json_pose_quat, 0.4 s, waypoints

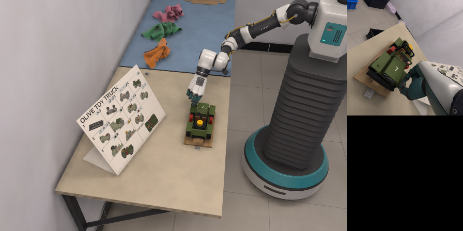R 497 -507 871, 7 -27 -96, 96 26 0, 2, tips 15 35 124, 16 59 125, 7 45 62, -10 43 56, -22 42 51. Base. Camera 1545 -92 1877, -64 -32 -70, -44 90 -1
{"arm": {"position": [0.497, -0.507, 0.871], "rotation": [0.111, 0.601, 0.787, -0.084], "gripper": 0.002, "thumb": [0.015, 0.035, 0.124], "index": [0.016, 0.059, 0.125], "middle": [0.007, 0.045, 0.062], "ring": [-0.010, 0.043, 0.056], "little": [-0.022, 0.042, 0.051]}, "base": [0.000, 0.000, 0.000]}

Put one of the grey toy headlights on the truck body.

{"arm": {"position": [0.497, -0.506, 0.871], "gripper": 0.006, "thumb": [0.015, 0.031, 0.124], "index": [0.016, 0.062, 0.126], "ring": [-0.010, 0.044, 0.055]}}
